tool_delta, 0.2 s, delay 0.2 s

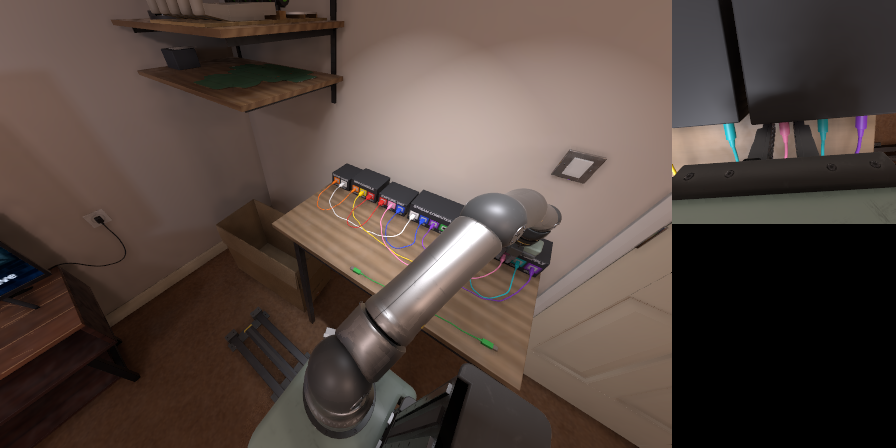R 597 641 487, 12 98 14, 78 0 -63, 20. Base. Camera 684, 0 70 71, 100 0 0

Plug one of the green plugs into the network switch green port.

R480501471499500503504 B500500500
